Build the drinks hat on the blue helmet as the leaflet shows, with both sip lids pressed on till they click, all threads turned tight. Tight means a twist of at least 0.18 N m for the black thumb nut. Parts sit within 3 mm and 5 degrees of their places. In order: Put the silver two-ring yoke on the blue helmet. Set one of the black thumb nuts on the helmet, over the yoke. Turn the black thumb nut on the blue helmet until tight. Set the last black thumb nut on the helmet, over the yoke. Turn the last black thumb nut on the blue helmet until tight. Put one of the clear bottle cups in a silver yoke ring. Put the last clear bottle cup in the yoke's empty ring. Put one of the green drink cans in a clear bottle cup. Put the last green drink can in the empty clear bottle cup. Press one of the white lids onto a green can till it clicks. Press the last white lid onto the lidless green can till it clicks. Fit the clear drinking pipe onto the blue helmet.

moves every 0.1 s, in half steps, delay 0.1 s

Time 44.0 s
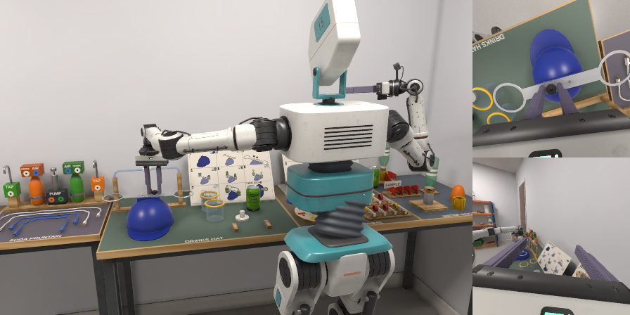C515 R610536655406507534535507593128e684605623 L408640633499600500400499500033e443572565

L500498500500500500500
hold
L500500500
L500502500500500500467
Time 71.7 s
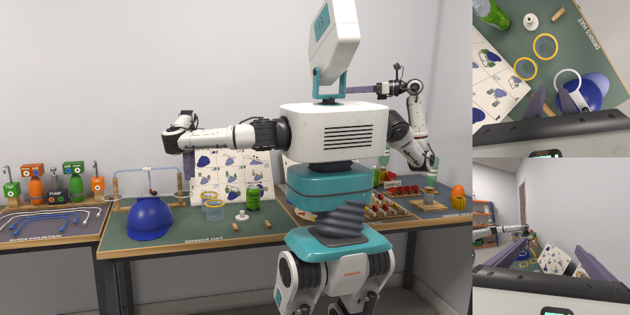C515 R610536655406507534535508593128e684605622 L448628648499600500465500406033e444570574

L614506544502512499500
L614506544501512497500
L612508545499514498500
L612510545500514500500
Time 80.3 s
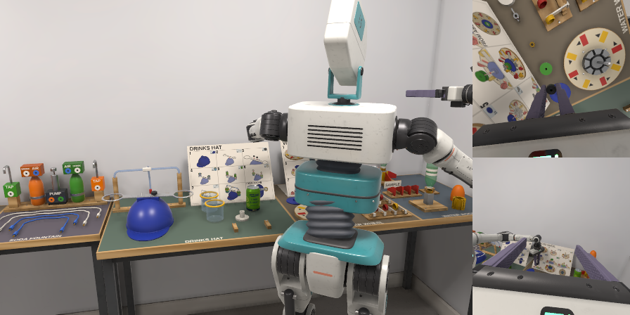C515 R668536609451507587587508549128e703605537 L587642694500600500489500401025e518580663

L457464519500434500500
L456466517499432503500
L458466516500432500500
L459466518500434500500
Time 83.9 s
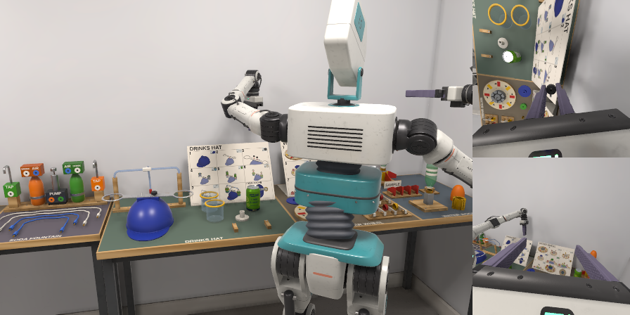C515 R667536609450507586587508550128e703605537 L516591721499600500453500588025e492551655

L493496493 B451498553
B445497560
B445497561
R501500502 L500500500 B450497555
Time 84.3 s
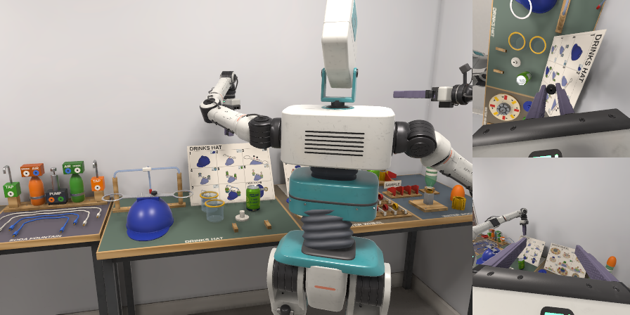C515 R650536603437507578578507562128e697605537 L483590690500600500441500581025e470551622

L501502502 B460498544
B474499529
R505502504 L504502507 B490499513
R505502504 L506502508 B505500509
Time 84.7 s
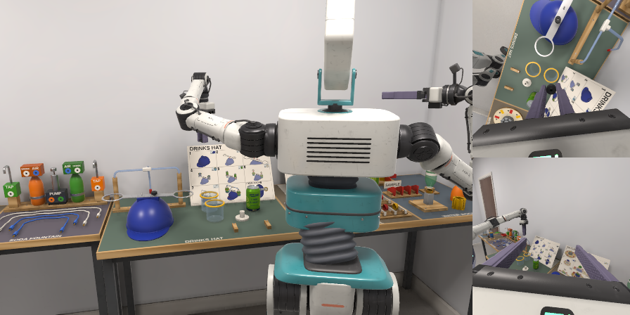C515 R635535595427507568569507572128e692605537 L458590658500600501430499572025e455551589

B515500518
R499502506 L498502501 B523501534
B530501548
R497500502 L497502499 B537502559
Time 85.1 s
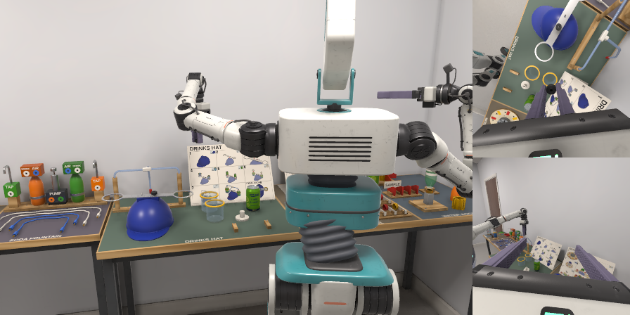C515 R632536604424507564565507576128e691605549 L451590657499600500426499567025e452551588

L498502501 B541503566
B544503571
B545503572
L499500498 B544503571
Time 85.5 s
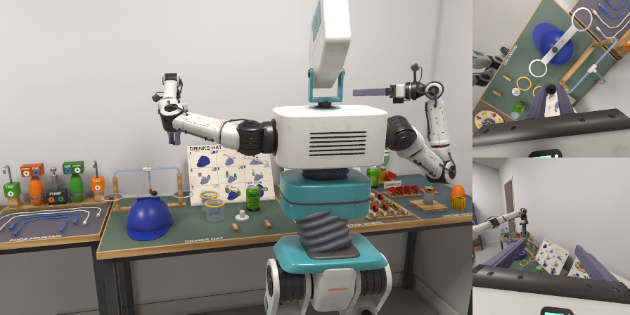C515 R614536633412507548548508587128e682605590 L426590649500600500414500552025e440551581

B541503566
B536502558
L500500500 B530501548
B522501536
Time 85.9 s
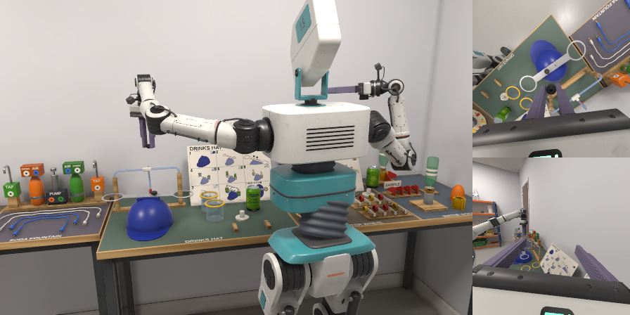C515 R589536658405507529530508595128e665605630 L402591636500600500406500533025e430551572

B513501522
L502498499
R505500497 L503498501
hold
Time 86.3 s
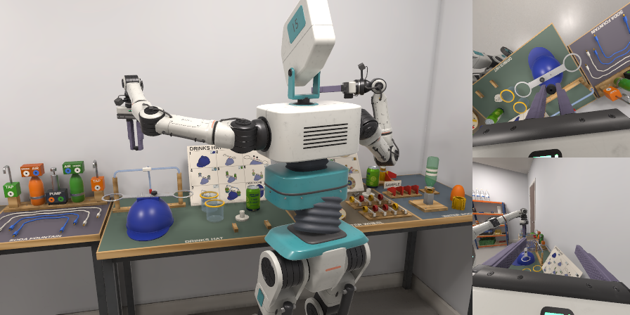C515 R579536666403507522522508597128e657605644 L394591630500600500403500526025e427551568

hold
hold
hold
hold
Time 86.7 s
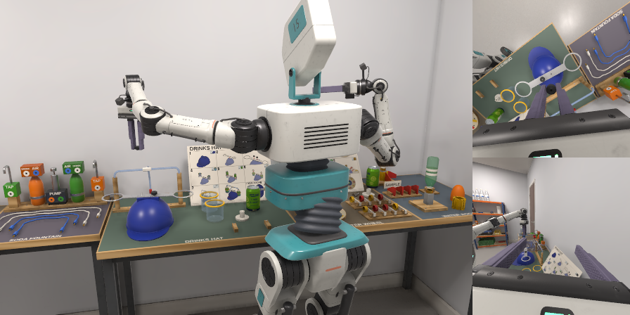C515 R580536665403507522523508597128e657605643 L395591630500600500404500526025e427551568

hold
L500504500
L500522500
L499544503
L501572504
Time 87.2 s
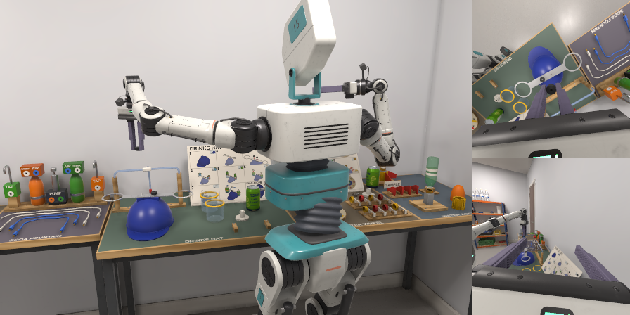C515 R580536665403507522523508597128e657605643 L395592630499600500404499526025e427552568

L502590506
L499600503
L498602501
L500596500
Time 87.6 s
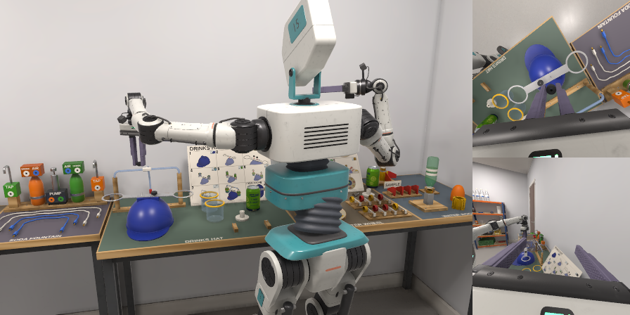C515 R580536665403507522523508597128e657605643 L395611631500600500404500526025e426560565

L500588500
L501570502
L500550500
L500524500
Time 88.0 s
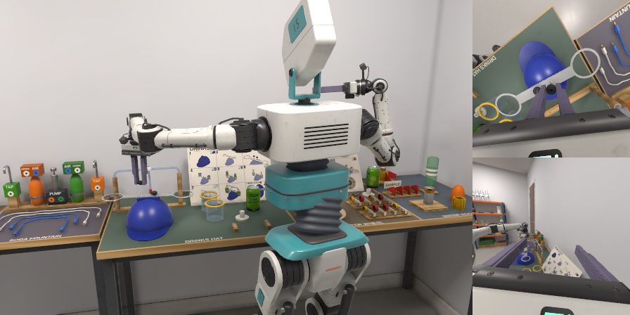C515 R580536665403507522523507597128e657605643 L395630631500600500403500526025e425566563

L500506500
hold
L500500500
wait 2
L500506500
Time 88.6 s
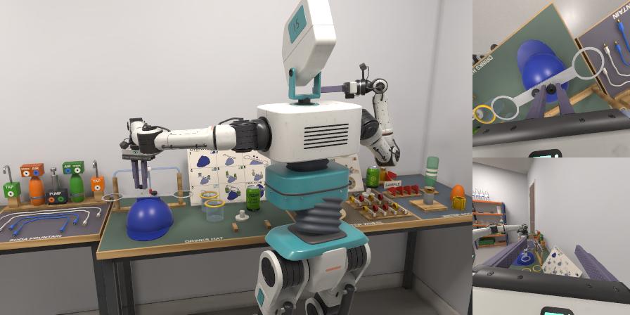C515 R580536665403507522523507597128e657605643 L395633631500600500404500526025e425567562

L500512500
L500516500
L500516500
L499514498
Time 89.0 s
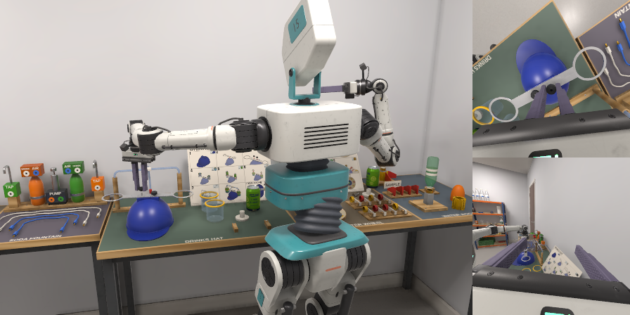C515 R580536665403507522523508597128e657605643 L395636631500600500404500526025e425568562

L499510498
L500510500
L500512500
L500514500
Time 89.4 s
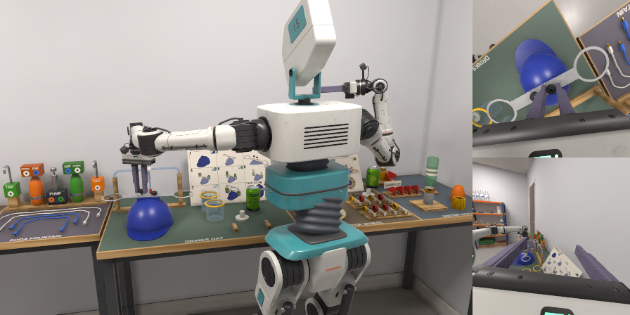C515 R580536665403507522523507597128e657605643 L395639631500600500404500526025e425569562

L500512500
L500508500
L500506500
hold
hold
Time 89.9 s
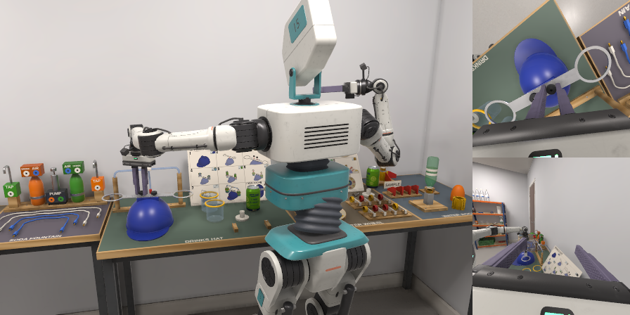C515 R580536665403507522523507597128e657605643 L395640631500600500404500526025e426569563

L500506500500548500500
L500506500500598500500
L500506500500616500500
L500506500500618500500
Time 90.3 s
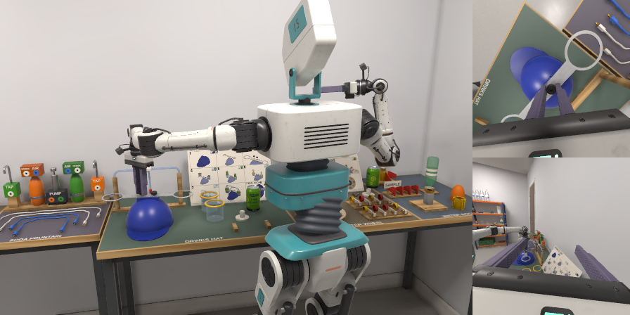C515 R580536665403507522523507597128e657605643 L395640631500600500425500567025e426570562

L500506500500618500500e501496497
L500504500500620500500
L500504500500620500500
L500504500500618500500
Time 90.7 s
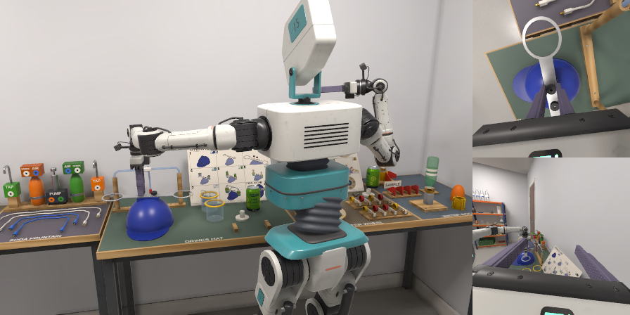C515 R580536665403507522523508597128e657605643 L395640631500600500505500600025e426569563

L500504500500618500500
L502504499500620500500
L502504499500620500500
L502504499500618500500
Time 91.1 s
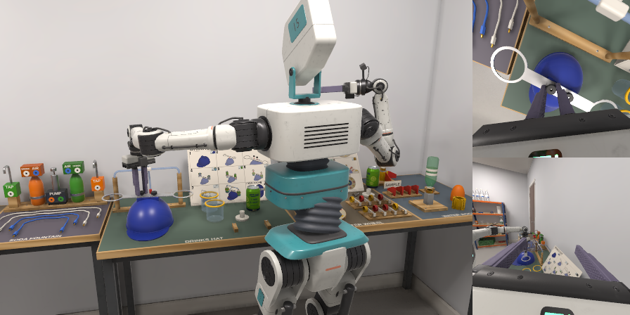C515 R580536665403507522523508597128e657605643 L395640631500600500580500559025e426569563

L500504500500618500500
L499504498500618500500
L499502498500618500500e499492498
L499502498500620500500
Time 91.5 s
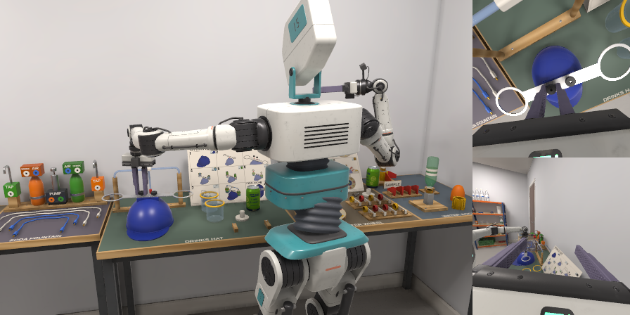C515 R580536665403507522523507597128e657605643 L395640631500600500597500476025e426569563

L499502498501620502500
L499502498501618502500
L499502498500616500500
L499502498498616501500
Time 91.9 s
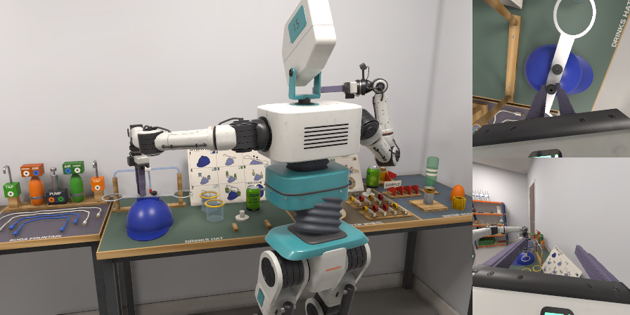C515 R580536665403507522523507597128e657605643 L395640631500600500542500409025e425568563

L499502498501618502500
L499500498500618500500
L499500498498618501500
L500500500498608501510
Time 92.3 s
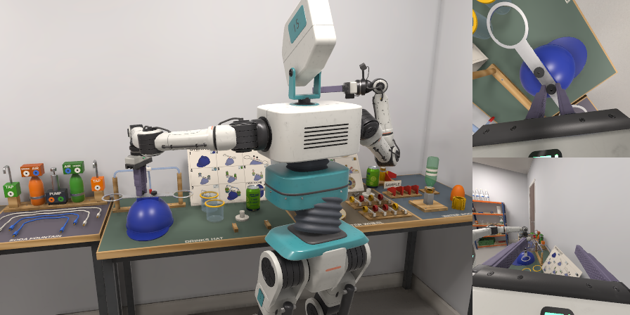C515 R580536665403507522523508597128e657605643 L395640631500600500456500410025e425568562

L500500500498568501508
hold
hold
hold
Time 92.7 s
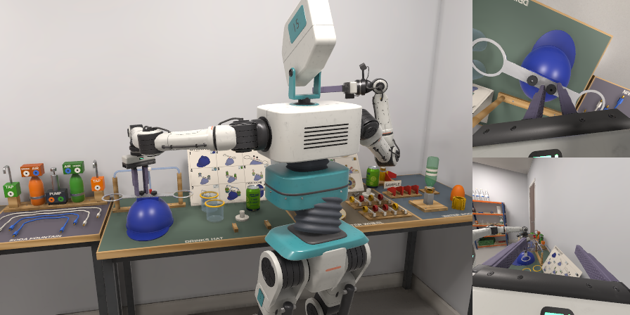C515 R580536665403507522523508597128e657605643 L395640631500600500424500436034e425568562

L498500501500500500500
L498500501500494500500
L501500502500454500500
L503500501500410500500e500496500
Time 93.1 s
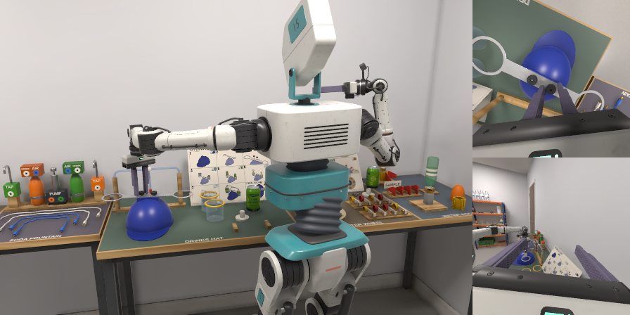C515 R580536665403507522523507597128e657605643 L395640631500600500428500431033e425568563

L500500500500390500500
L500500500500388500500
L500500500500388500500
L500500500500386500500
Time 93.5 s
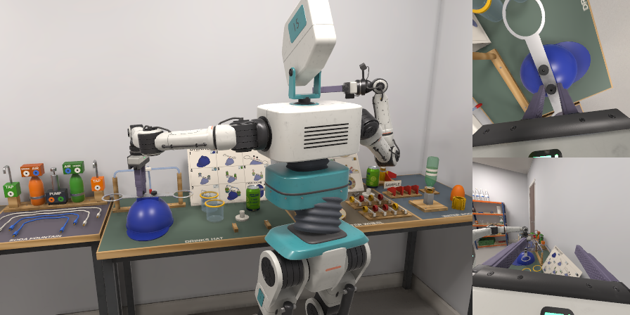C515 R580536665403507522523508597128e657605643 L395640631500600499501499400033e425568563

L500500500500386500500
L500500500500388500500
L500500500500388500500
L500500500500386500500e501496497
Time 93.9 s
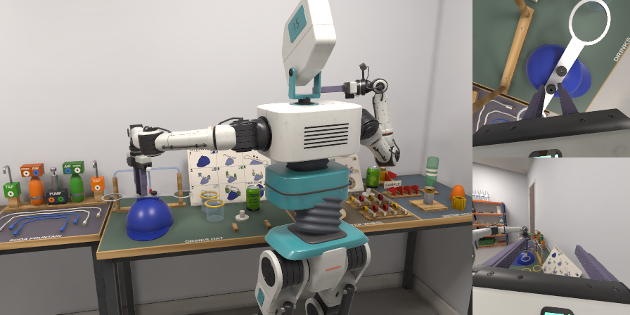C515 R580536665403507522523508597128e657605643 L395640631500600499576499435033e426569563

L500500500500386500500
L500500500501388502500
L500500500500388500500
L500500500500388500500
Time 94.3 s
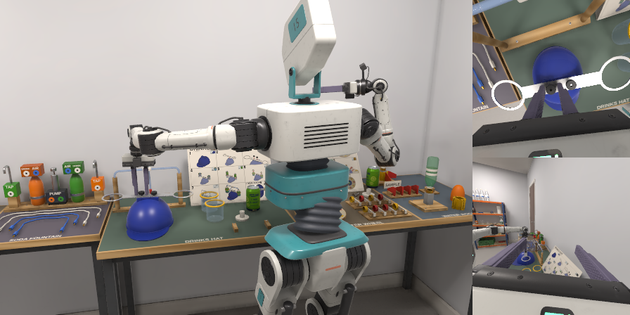C515 R580536665403507522523508597128e657605643 L395640631500600500599500514033e426569563

L501500502500388500500
L500500500500386500500
L500500500500386500500
L500500500500388500500e499496498
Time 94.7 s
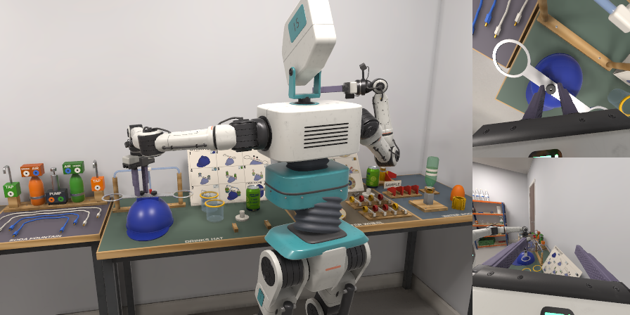C515 R580536665403507522523508597128e657605643 L395640631501600500554500584033e426569563

L500500500500388500500
L500500500500388500500
L500500500500388500500
L500500500500386500500
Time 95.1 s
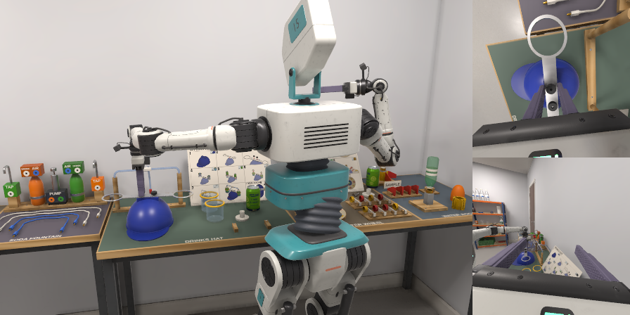C515 R580536665403507522523507597128e657605643 L395640631500600501472499596033e425569562

L500500500500386500500
L500500500500388500500
L500500500499388498500
L500500500499394498500e501496502
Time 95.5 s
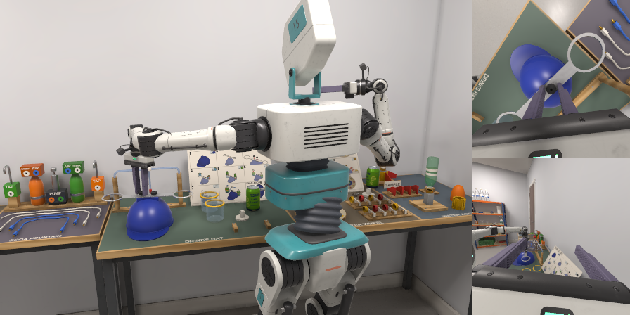C515 R580536665403507522523507597128e657605643 L395640631500600501409499542033e425570562

L500500500500434500500
L500500500500478500500
hold
hold
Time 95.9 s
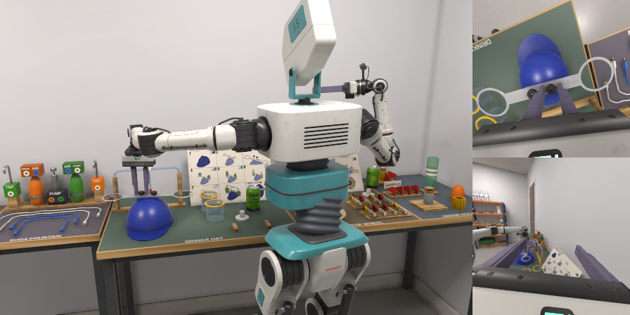C515 R580536665403507522523507597128e657605643 L395640631500600500400500503033e425569562

L500500500500500500467
hold
hold
hold
L500500500500508500500
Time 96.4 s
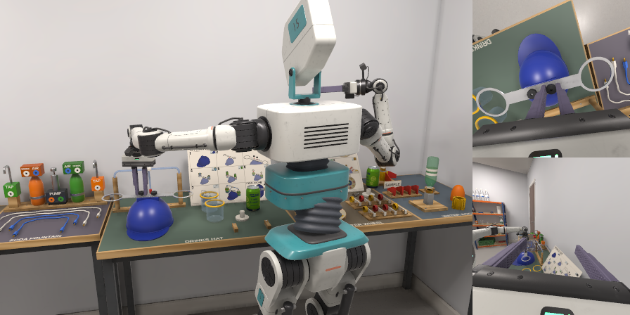C515 R580536665403507522523508597128e657605643 L395640631500600500400500503025e425569563

L500500500500548500500
L500500500500590500500
L500500500500608500500
L500500500500612500500
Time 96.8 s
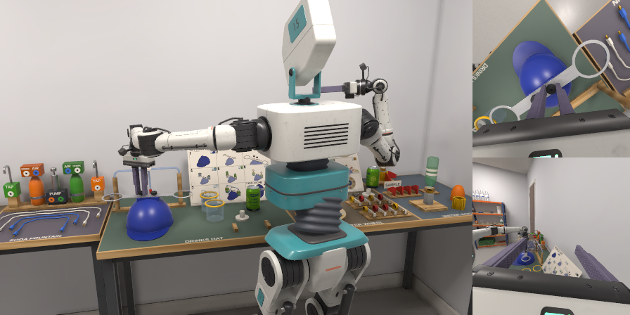C515 R580536665403507522523508597128e657605643 L395640631500600500412500547025e426569563

L500500500500614500500
L500500500500614500500
L500500500500612500500
L500500500500612500500
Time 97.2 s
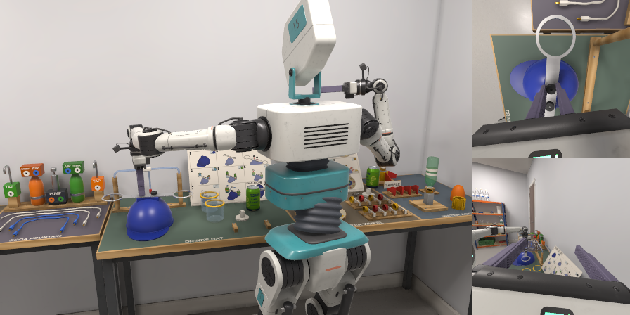C515 R580536665403507522523507597128e657605643 L395640631500600500477500597025e426569563

L500500500500614500500
L500500500500614500500
L500500500500612500500e501494497
L500500500500612500500
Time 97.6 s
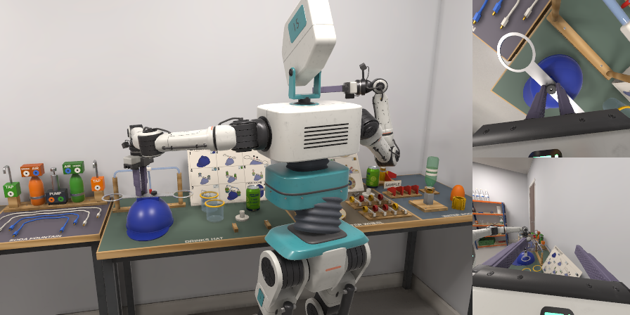C515 R580536665403507522523508597128e657605643 L395640631500600500559500581025e426569563

L500500500500614500500
L500500500500614500500
L500500500500612500500
L500500500500612500500
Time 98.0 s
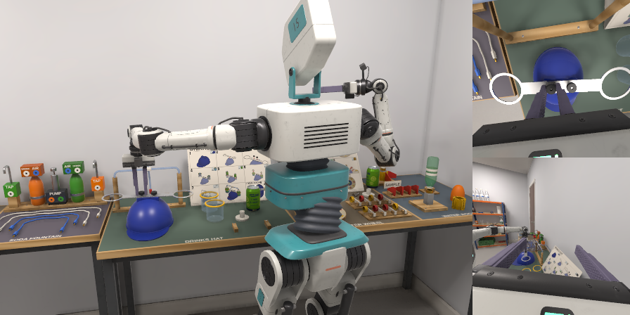C515 R580536665403507522523508597128e657605643 L395640631500600500600500509025e426569563

L501500502500614500500
L500500500500614500500
L500500500500612500500
L500500500500612500500
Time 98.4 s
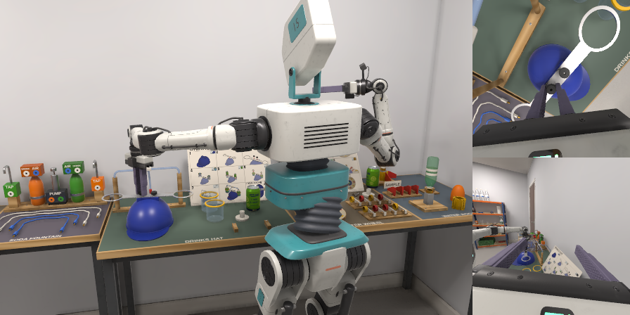C515 R580536665403507522523508597128e657605643 L395640631500600500572500431025e426569563

L500500500500614500500
L500500500500614500500e498492501
L500500500500612500500
L500500500500612500500
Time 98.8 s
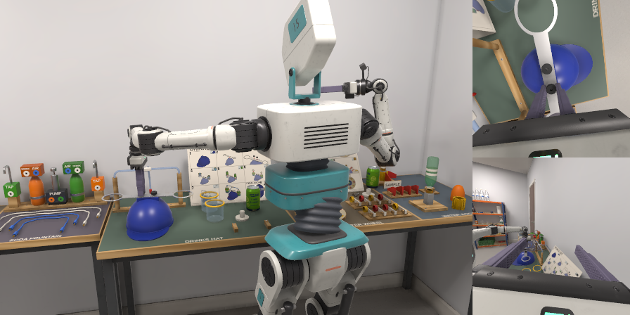C515 R580536665403507522523507597128e657605643 L395640631500600500495500400025e425568563

L500500500500612500500
L500500500500606500510
L500500500500566500508
hold
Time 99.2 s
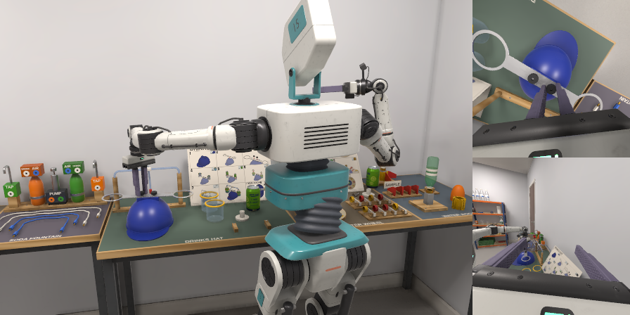C515 R580536665403507522523507597128e657605643 L395640631500600500426500433025e425568563

L500500500500504500500
L500500500500492500500
L500500500500452500500
L500500500500410500500
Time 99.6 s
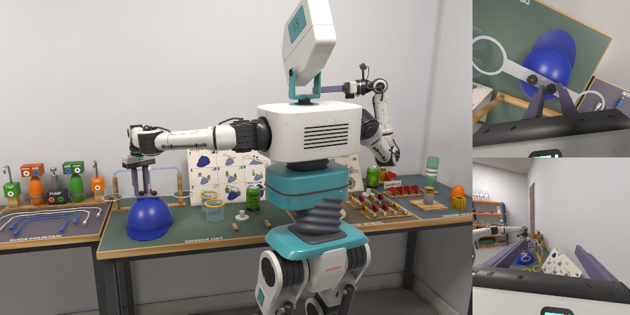C515 R580536665403507522523507597128e657605643 L395640631500600500428500430033e425568563

L502500499500392500500
L502500499500388500500
L500500500500386500500
L498500501500386500500
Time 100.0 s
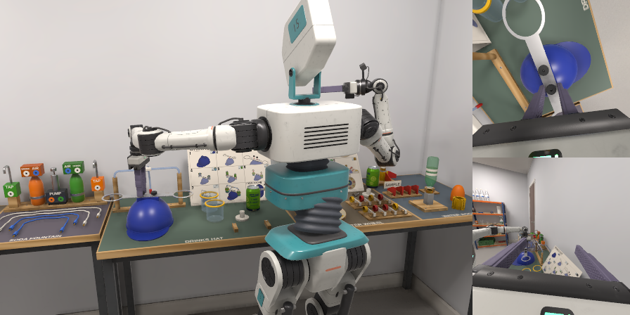C515 R580536665403507522523508597128e657605643 L395640631500600500490500401033e425569562

L500500500500388500500e499496503
L500500500500388500500
L500500500500388500500
L500502500500388500500
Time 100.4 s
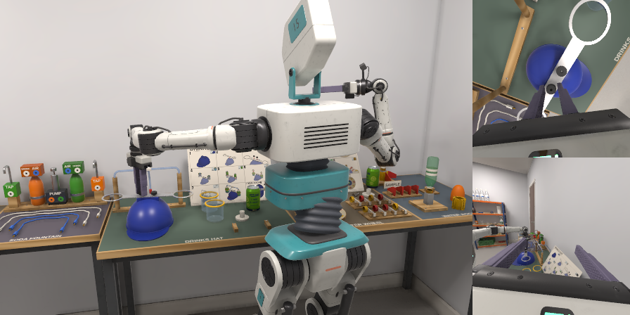C515 R580536665403507522523508597128e657605643 L395640631500600499576500435033e425568563

L500500500500386500500
L500500500500386500500
L500500500500388500500
L500500500501388502500
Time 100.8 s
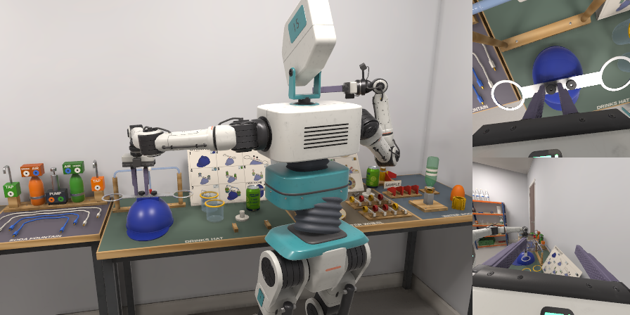C515 R580536665403507522523508597128e657605643 L395641631501600499599500515033e426569563

L500500500501386502500e498494497
L500500500500386500500
L498498501500388500500
L500500500500388500500
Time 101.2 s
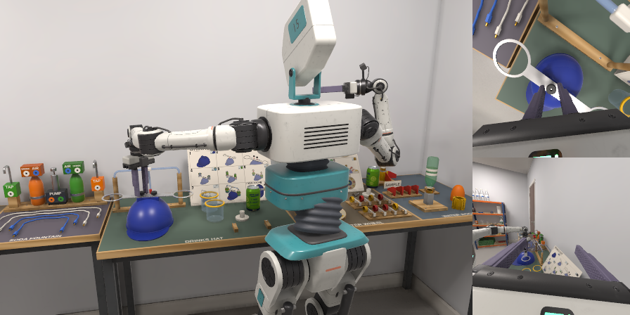C515 R580536665403507522523507597128e657605643 L395640631500600500554500584033e425568563

L500500500500388500500
L500500500500388500500
L500500500500386500500
L500500500500386500500
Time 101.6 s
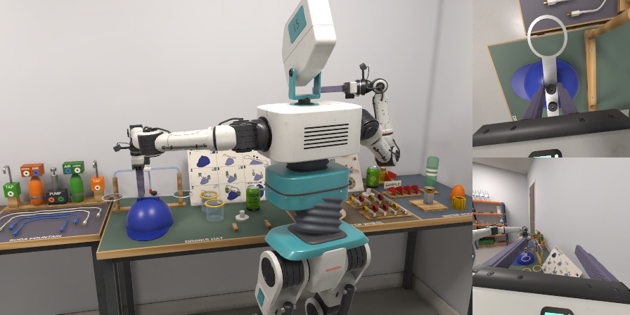C515 R580536665403507522523507597128e657605643 L395640631500600500472500596033e425569563

L500500500500388500500
L500500500500388500500
L500500500500388500500
L500500500500394500500e500496500
